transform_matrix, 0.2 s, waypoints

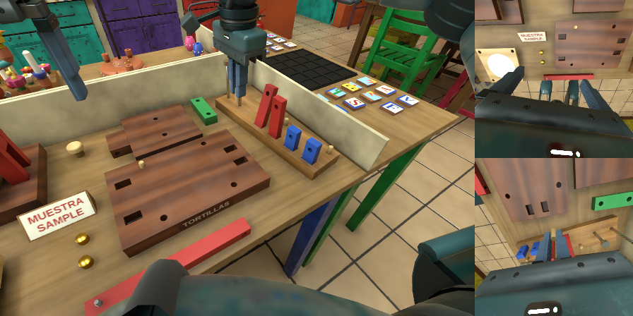R 529 -147 176, 0 0 -100, 95 30 0, 10. L 389 149 286, 0 0 -100, 0 -100 0, 110. Base. Head -16 46. Camera 107 -22 414, 67 -20 -71, -28 -96 0
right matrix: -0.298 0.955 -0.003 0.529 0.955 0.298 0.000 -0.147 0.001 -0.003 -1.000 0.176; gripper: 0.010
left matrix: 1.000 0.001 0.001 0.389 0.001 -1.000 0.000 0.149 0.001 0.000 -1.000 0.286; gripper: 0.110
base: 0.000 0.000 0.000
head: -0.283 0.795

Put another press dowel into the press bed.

right matrix: -0.273 0.962 -0.003 0.532 0.962 0.273 -0.002 -0.102 -0.001 -0.003 -1.000 0.135; gripper: 0.000
